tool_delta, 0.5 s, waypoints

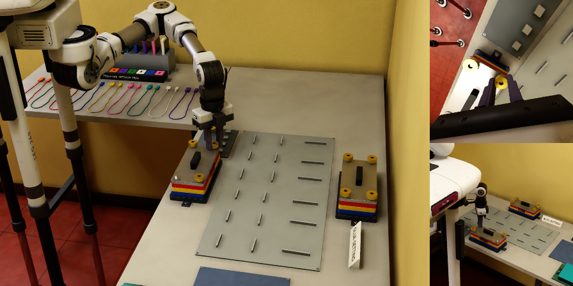R -35 855 1437, 0 100 -1, 85 0 52, 24. Base. Camera 929, -2 51 86, 100 4 0

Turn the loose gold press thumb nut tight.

R500500500500500500515 B500500500
